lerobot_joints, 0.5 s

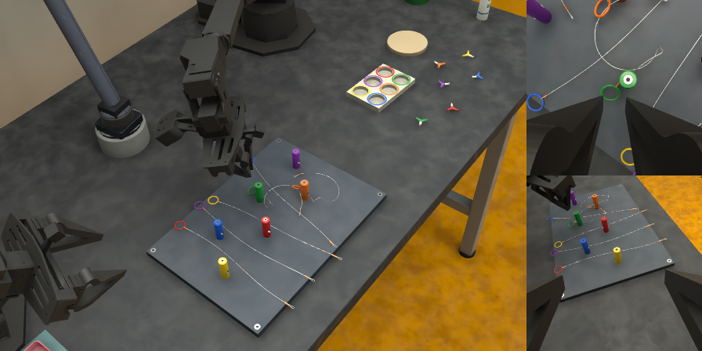R joints -4 -30 138 58 66 89, 306 -329 193, 30 76 -58, 91 -40 -6, 66. L joints 68 49 41 -13 95 -90, 309 -17 70, 16 17 -97, 40 -91 -9, 15. Camera 759 -598 819, -40 56 -72, 85 52 -7
{"right_j1.pos": -4.1, "right_j2.pos": -30.0, "right_j3.pos": 138.3, "right_j4.pos": 58.4, "right_j5.pos": 65.7, "right_j6.pos": 88.6, "right_grip.pos": 100, "left_j1.pos": 67.5, "left_j2.pos": 48.9, "left_j3.pos": 41.3, "left_j4.pos": -12.5, "left_j5.pos": 95.4, "left_j6.pos": -90.1, "left_grip.pos": 22}

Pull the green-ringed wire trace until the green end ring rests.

{"right_j1.pos": -4.1, "right_j2.pos": -30.0, "right_j3.pos": 138.3, "right_j4.pos": 58.4, "right_j5.pos": 65.7, "right_j6.pos": 88.6, "right_grip.pos": 100, "left_j1.pos": 63.2, "left_j2.pos": 50.1, "left_j3.pos": 38.3, "left_j4.pos": -7.4, "left_j5.pos": 95.1, "left_j6.pos": -74.1, "left_grip.pos": 27}
